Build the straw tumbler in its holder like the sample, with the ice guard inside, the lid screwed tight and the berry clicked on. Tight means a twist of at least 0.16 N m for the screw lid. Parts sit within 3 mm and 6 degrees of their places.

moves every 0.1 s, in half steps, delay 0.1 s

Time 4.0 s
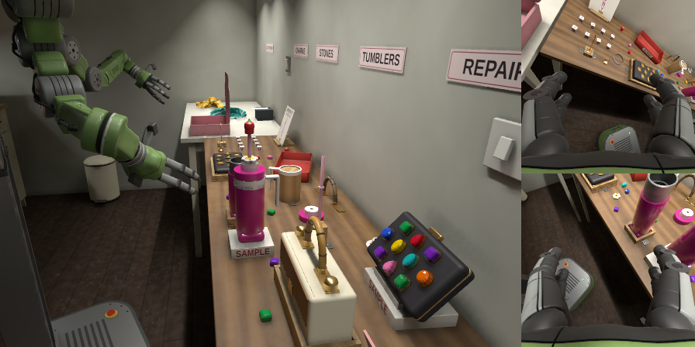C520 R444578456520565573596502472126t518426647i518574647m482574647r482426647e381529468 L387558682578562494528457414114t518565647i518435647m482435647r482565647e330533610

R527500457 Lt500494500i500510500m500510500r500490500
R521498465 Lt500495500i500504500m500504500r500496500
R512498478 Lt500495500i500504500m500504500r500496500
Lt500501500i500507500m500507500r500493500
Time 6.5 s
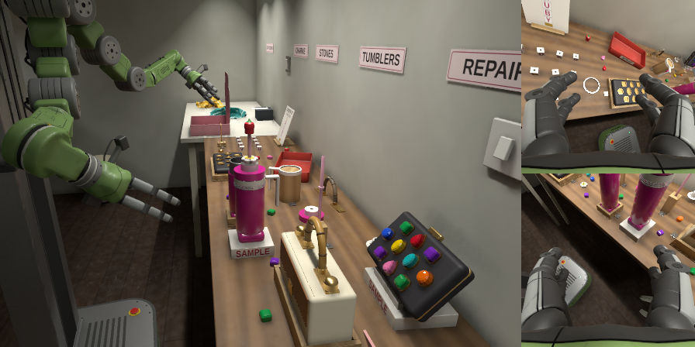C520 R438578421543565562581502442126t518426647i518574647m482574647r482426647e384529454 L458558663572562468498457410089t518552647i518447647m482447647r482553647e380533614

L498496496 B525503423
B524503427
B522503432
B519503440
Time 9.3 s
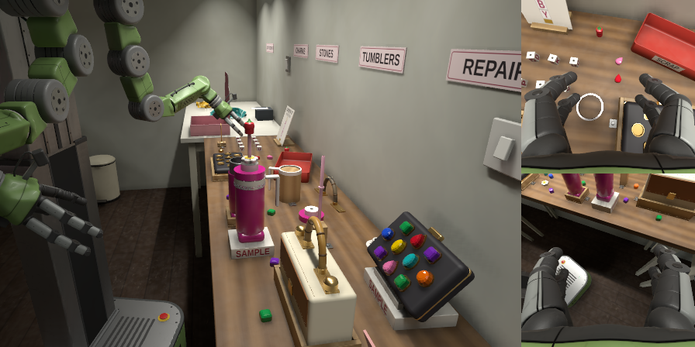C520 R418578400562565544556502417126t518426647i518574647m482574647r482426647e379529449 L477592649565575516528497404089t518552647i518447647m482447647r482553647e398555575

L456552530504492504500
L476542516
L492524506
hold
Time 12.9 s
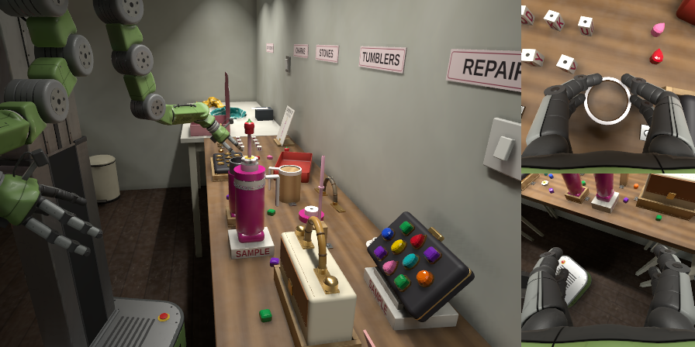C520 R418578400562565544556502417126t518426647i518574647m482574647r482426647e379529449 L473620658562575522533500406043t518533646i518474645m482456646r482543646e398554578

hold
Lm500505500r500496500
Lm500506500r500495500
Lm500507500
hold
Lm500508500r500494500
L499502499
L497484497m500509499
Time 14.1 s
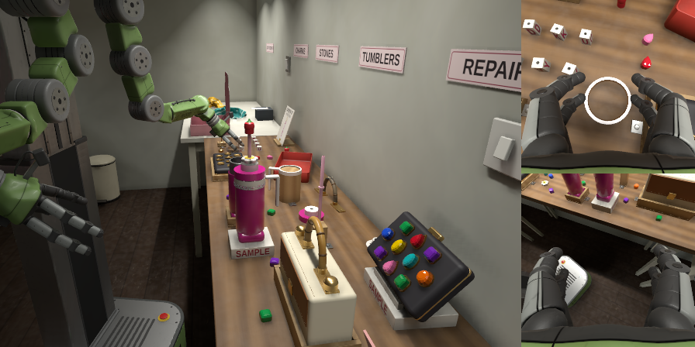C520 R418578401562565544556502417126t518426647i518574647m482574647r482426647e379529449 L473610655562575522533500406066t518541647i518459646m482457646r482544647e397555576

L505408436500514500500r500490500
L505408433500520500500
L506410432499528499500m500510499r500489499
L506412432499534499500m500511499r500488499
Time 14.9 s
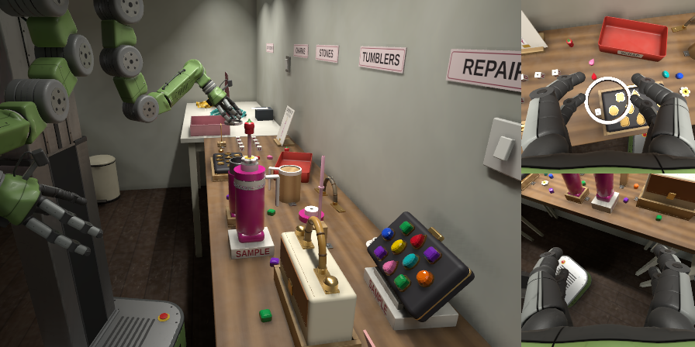C520 R418578400562565544556502417126t518426647i518574647m482574647r482426647e379529449 L475572627565576497495501400066t518541647i518459646m482457647r482544647e394554569

L509430415497544500500r500486498e516492518
L510448405499546501500e514492508
L511464398499546501500m500513498r500486498
L511482392497544500500r500486498
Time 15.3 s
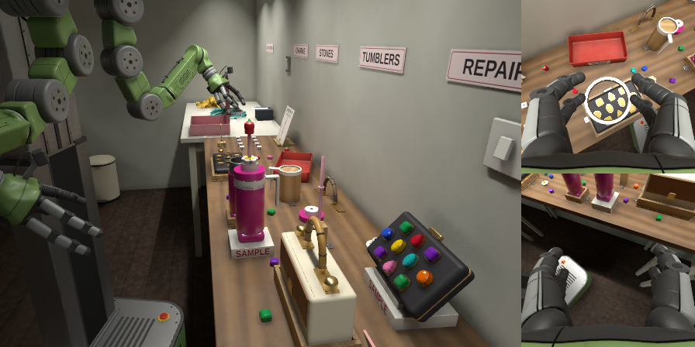C520 R418578400562565544556502417126t518426647i518574647m482574647r482426647e379529449 L477559608561576478465501406066t518541647i518459646m482457647r482543647e397553572

L510492389497544500500r500485498
L512498388499544499500m500514498
L512498388499544499500m500515499
L512500388497544500500r500485498
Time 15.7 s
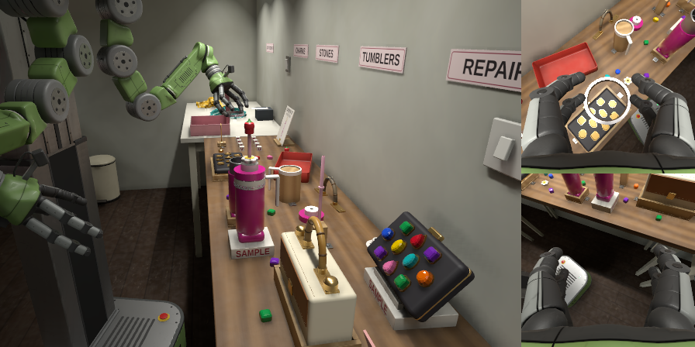C520 R418578400562565544556502417126t518426647i518574647m482574647r482426647e379529449 L479558584552576460438501422066t518541647i518459646m482456646r482543646e397552568

L512500388497544500500m500516499e511500491
L512500388497544500500r500484498e517500494
L513500389500544500500m500517498e521498495
L513500389500544500500e525496494
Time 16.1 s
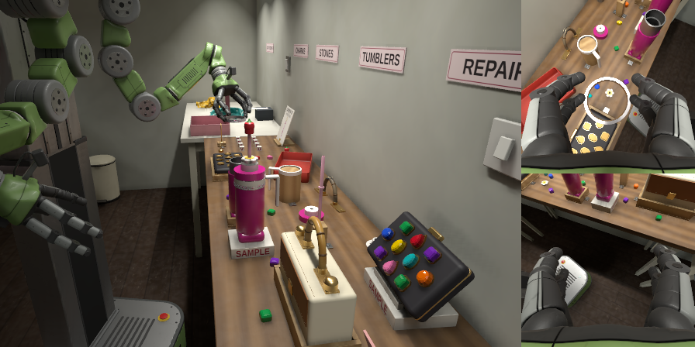C520 R418578400562565544556502417126t518426647i518574647m482574647r482426647e379530449 L480558560536576446417500444066t518541647i518459646m482456646r482543646e399552566

L512500388497544500500m500518498e532496492
L512504388497544500500r500483498e536496490
L510508389499542499500m500519498e539496485
L510514389499538499500r500483499
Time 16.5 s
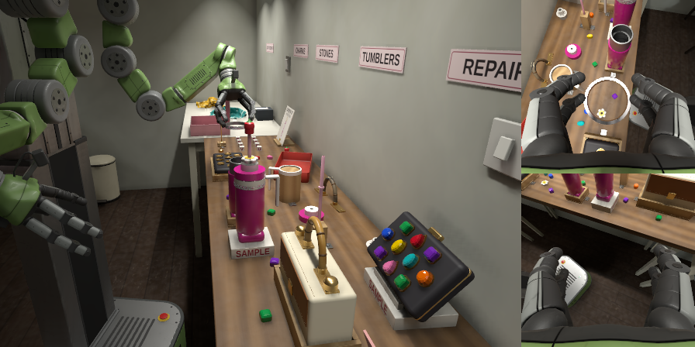C520 R418578400562565544556502417126t518426647i518574647m482574647r482426647e379530449 L482559537518576437404500473066t518541647i518459646m482456646r482543646e406551565

L510518389497534500500
L510520389499530499500m500520498r500482499
L510524389499524499500
L509524394499514499500r500481498
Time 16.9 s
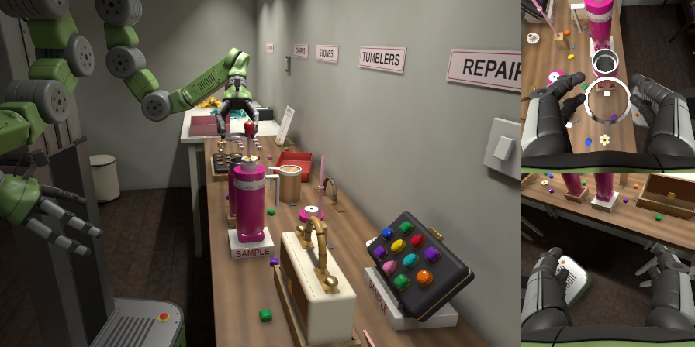C520 R418578400562565544556502417126t518426647i518574647m482574647r482426647e379530449 L485564510501576435400500498066t518541647i518459646m482457646r482544647e415550558

L507524402499508499500m500520498
L505518428r500480497
L503510453
L499504475r500479497
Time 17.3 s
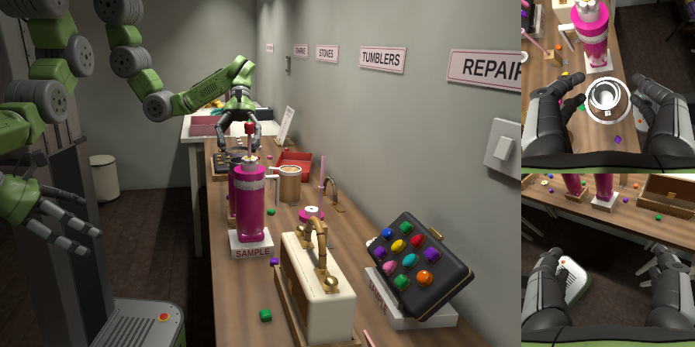C520 R418579400562565544556502417126t518426647i518574647m482574647r482426647e379530449 L486568495499576435400500502066t518541647i518459646m482457647r482543647e417550554

L500502486
L500502494m500521497r500479497
L499500499
Lr500478497
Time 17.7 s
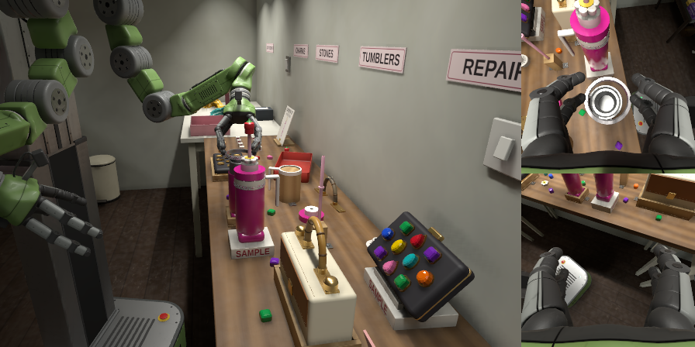C520 R418579400562565544556502417126t518426647i518574647m482574647r482426647e379530449 L486568492499575434400500501066t518541647i518459646m482457647r482543647e418550553

Lm500522497
hold
Lr500477496
hold
Lm500523497
Lr500477496
L497498503
Lr500476496
L497500503m500524496
L497500503
hold
Lm500525496r500475496
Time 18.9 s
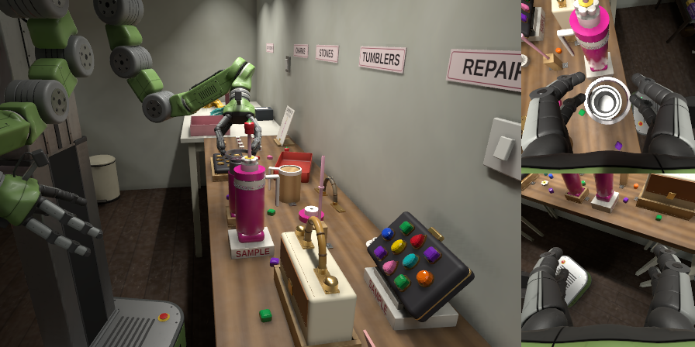C520 R418579400562565544556502417126t518426647i518574647m482574647r482426647e379530449 L486568492499575434400500501066t518541647i518459646m482457647r482543647e417550553

L500502503
L503508506
L506510505
L504506504m500526495
L502502504500500500500r500474495
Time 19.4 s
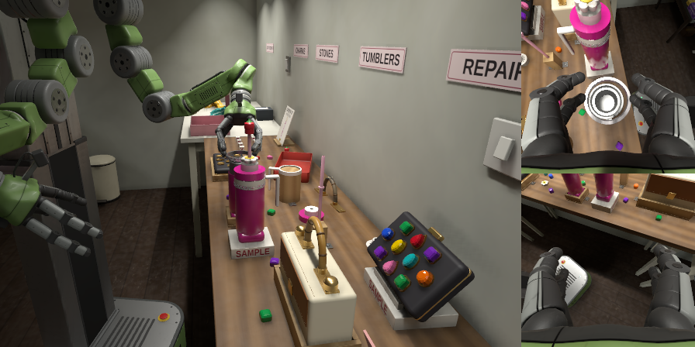C520 R418579400562565544556502417126t518426647i518574647m482574647r482426647e379530449 L487570492499575434400500501066t518541647i518459646m482457647r482543647e418550553

hold
L499500504m500526495
hold
Lm500527495r500473495
L499498501
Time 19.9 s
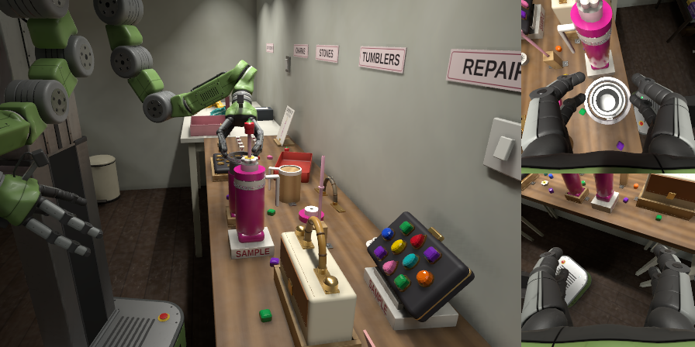C520 R418579400562565544556502417126t518426647i518574647m482574647r482426647e379530449 L487571493499575434400500501066t518541647i518459646m482457647r482543647e418550553

hold
L499502501
L497506500r500472494
L497512500m500528494
L499518501
L499524501
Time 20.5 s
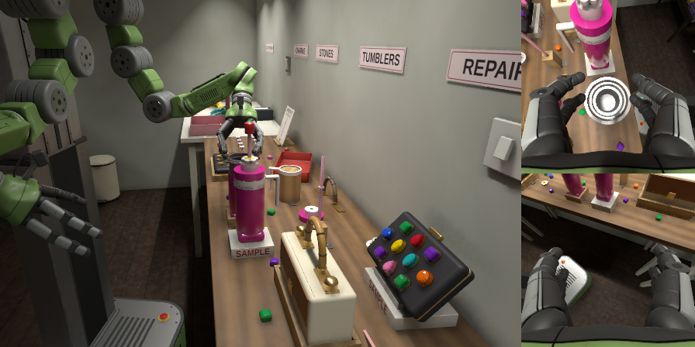C520 R418579400562565544556502417126t518426647i518574647m482574647r482426647e379530449 L487572493499575434400500501066t518541647i518459646m482457647r482543646e417550553

L497532503r500471494
L497532503m500529494
L497526503
L499518501
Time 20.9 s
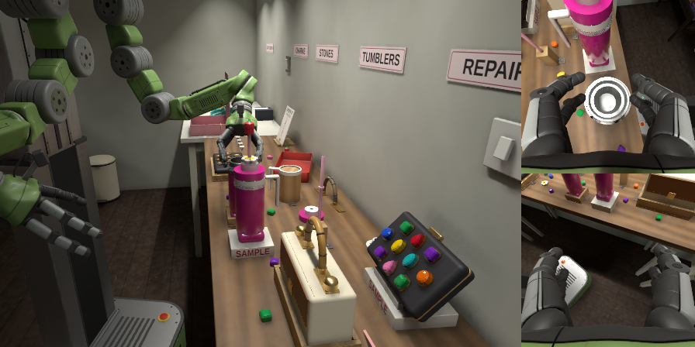C520 R418579400562565544556502417126t518426647i518574647m482574647r482426647e379530449 L487578493499575434400500502066t518541647i518459646m482457646r482543646e416551554

hold
Lr500470494
hold
Lm500530494
Lt500506500i500494500m500524496r500475496
Lt500511500i500489500m500519498r500481498
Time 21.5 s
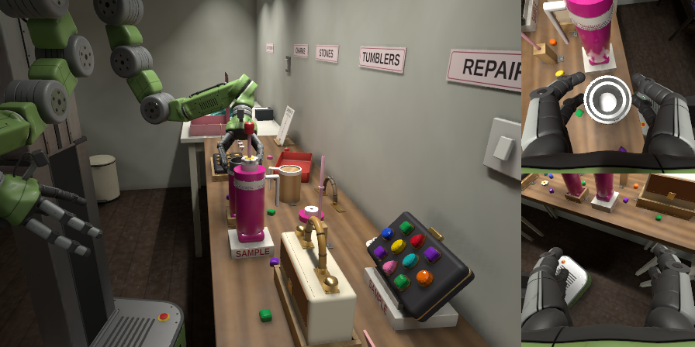C520 R418579400562565544556502417126t518426647i518574647m482574647r482426647e379530449 L487581493499575434400500501066t518541647i518459646m482457646r482543646e415551554

Lm500517498r500483498
Lm500515499r500484499
Lm500514499r500486499
Lm500512500r500488500
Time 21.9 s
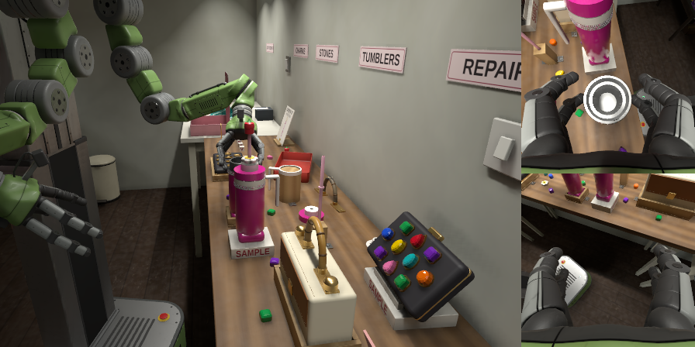C520 R418579400562565544556502417126t518426647i518574647m482574647r482426647e379530449 L487581493499575434400500501087t518552647i518449646m482457647r482543647e415551554

Lm500510500r500489500
Lm500509500r500491500
Lm500507500r500492500
Lm500506500r500494500
Lm500504500r500496500
Lm500503500r500497500
Lm500501500r500498500
Lm500499500r500500501
Lm500498500r500501500
Lm500497500r500502500
Lm500496500r500503500
Lm500495499r500505499
Lm500495499r500505499
Lm500497500
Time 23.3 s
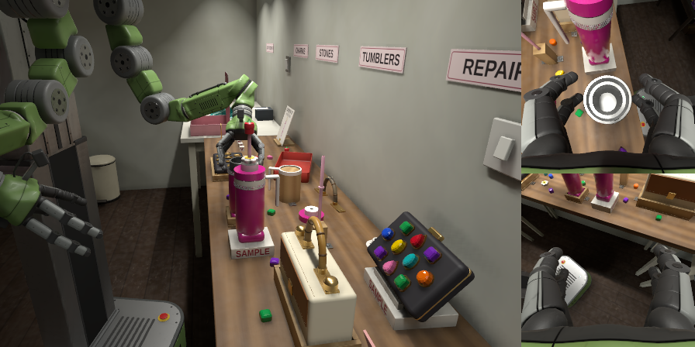C520 R418579400562565544556502417126t518426647i518574647m482574647r482426647e379530449 L487581493499575434400500501087t518552647i518449646m482451647r482548647e415551554

Lm500498500
Lr500501500
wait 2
L499478501t500499500i500501500m500501500
L499454504r500499500
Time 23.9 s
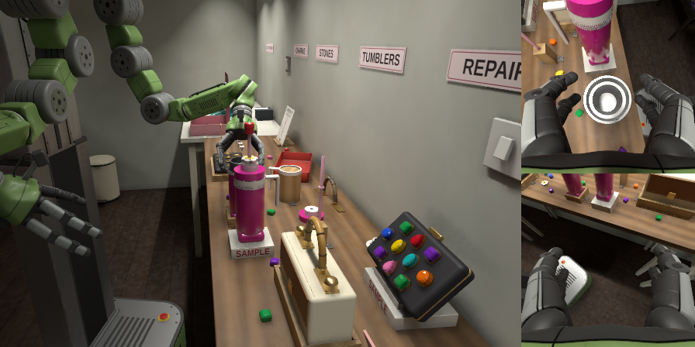C520 R418579400562565544556502417126t518426647i518574647m482574647r482426647e379530449 L487581493499575434400500501087t518552647i518449646m482448646r482551646e415551554

L506438511
L516436521503496503500
L538450544513480515500
L559472563525462529500
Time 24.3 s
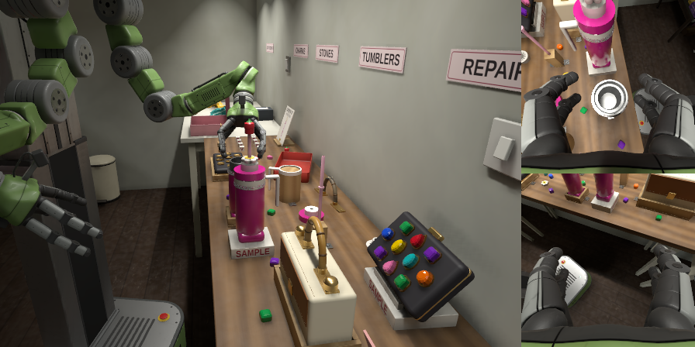C520 R418579400562565544556502417126t518426647i518574647m482574647r482426647e379530449 L489570495500576435400500500086t518551647i518449646m482449646r482551646e419549553

L566502570535446538500
L563522567542434540500
L559536566546424535500
L557542562549420530500
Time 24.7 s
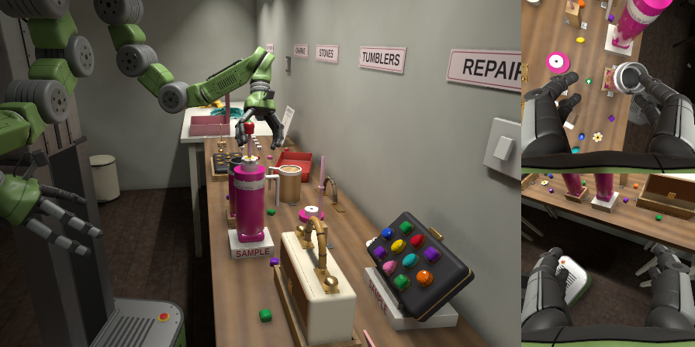C520 R418579400562565544556502417126t518426647i518574647m482574647r482426647e379530449 L504570510499591458413479455086t518551647i518449646m482449646r482551646e435539551

L556544560547418522500
L557544562546420515500
L557546565538432509500
L556546563528450502500
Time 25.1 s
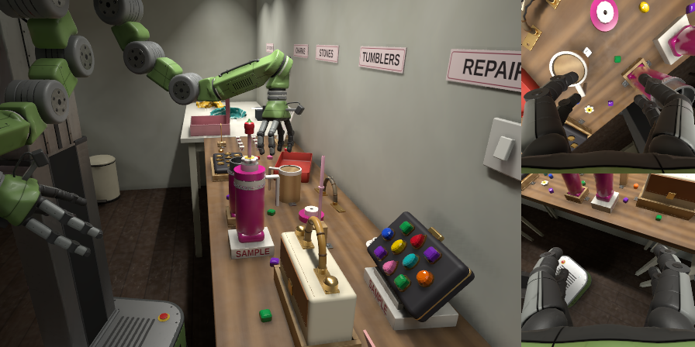C520 R418579400562565544556502417126t518426647i518574647m482574647r482426647e379530449 L515578522499599487451488414086t518551647i518449646m482449646r482551646e443533548

L546538554516474498500
L532528539
L515514522503498497500
hold
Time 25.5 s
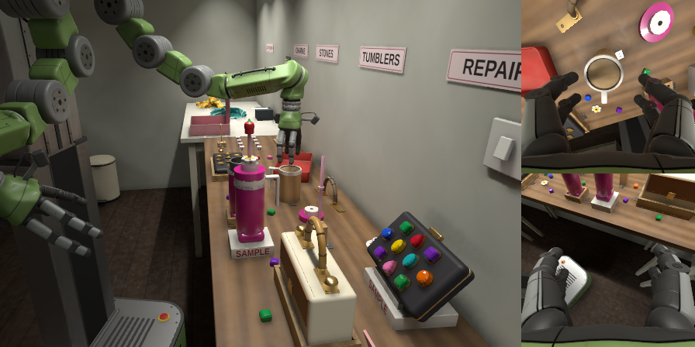C520 R418579400562565544556502417126t518426647i518574647m482574647r482426647e379530449 L526587533499600499472499404086t518551647i518449646m482449646r482551646e451527549

hold
L497500500
L499502501
L499514501
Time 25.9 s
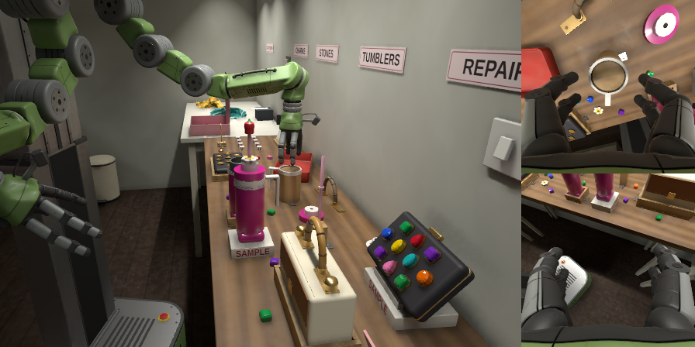C520 R418579400562565544556502417126t518426647i518574647m482574647r482426647e379530449 L526587534500600500473500404086t518551647i518449646m482449646r482551646e451528549

L499528501499502499500
L499538499
L499540499
L499534501
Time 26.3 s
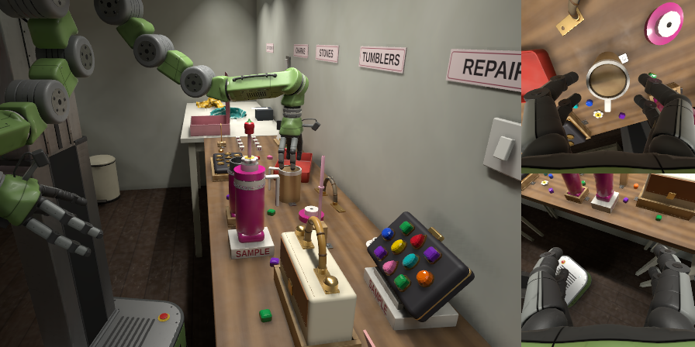C520 R418579400562565544556502417126t518426647i518574647m482574647r482426647e379530449 L526594533500600500472500404086t518551647i518449646m482449646r482551646e451528549

L497526503
L499514501
hold
hold
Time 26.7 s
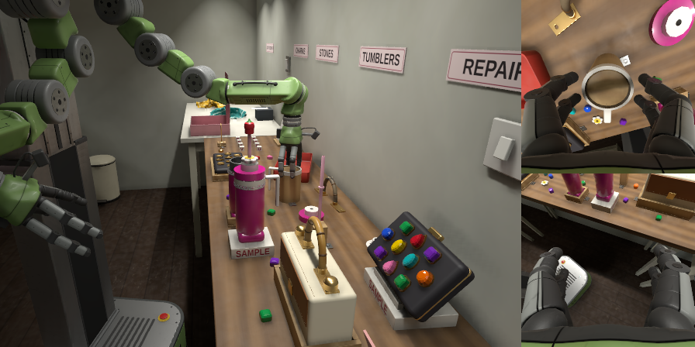C520 R418579400562565544556502417126t518426647i518574647m482574647r482426647e379530449 L527598533500600500472500404086t518551647i518449646m482449646r482551646e451529549

hold
Lt500495500i500506500m500506500r500494500
Lt500489500i500512500m500512500r500488500
Lt500489500i500513500m500512500r500488500
Lt500492500i500512500m500512500r500488500
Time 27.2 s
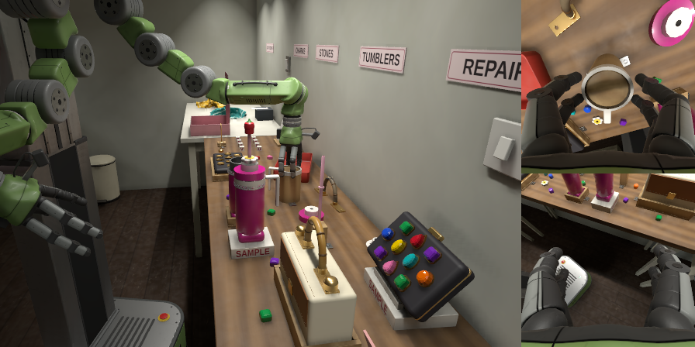C520 R418579400562565544556502417126t518426647i518574647m482574647r482426647e379530449 L527598533500600500472500404071t518544647i518457646m482456646r482543646e451529549

Lt500496500i500505500m500500501r500500501
Lt500502500i500507500m500507500r500492500
Lt500497499i500513498m500514498r500485498
Lt500492499i500519497m500521496r500478496
Lt500490499i500519497r500477496
hold
Lm500518497r500478496
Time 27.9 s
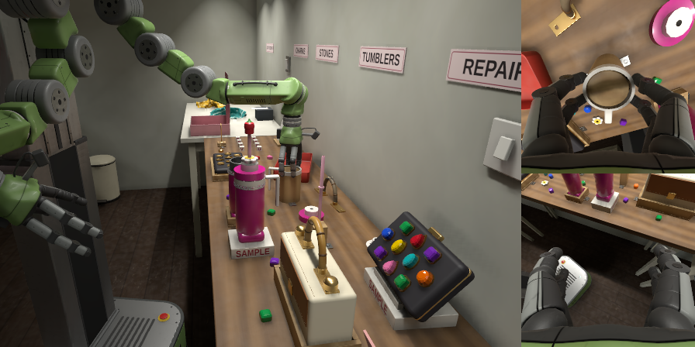C520 R418579400562565544556502417126t518426647i518574647m482574647r482426647e379530449 L527598533500600500472500404062t519540646i518462646m482461646r482541647e451529549

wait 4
L497498500
hold
hold
L497478500
L497452497500502500500
L495430487500510500500
L494420475500522500500
